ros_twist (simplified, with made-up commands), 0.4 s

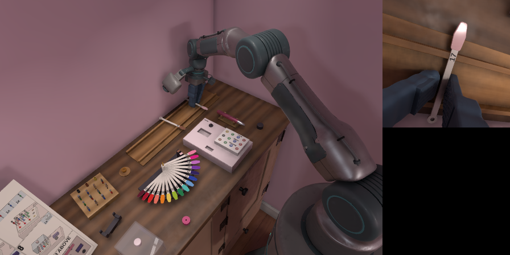R 710 -197 18, 0 23 -97, -5 97 23, 11. Camera 112 413 768, 49 -48 -73, -74 -67 -6

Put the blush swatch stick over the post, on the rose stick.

twist: {linear: {x: 0.000, y: 0.000, z: 0.000}, angular: {x: 0.00, y: 0.00, z: 0.00}}
gripper: {position: 0.007}
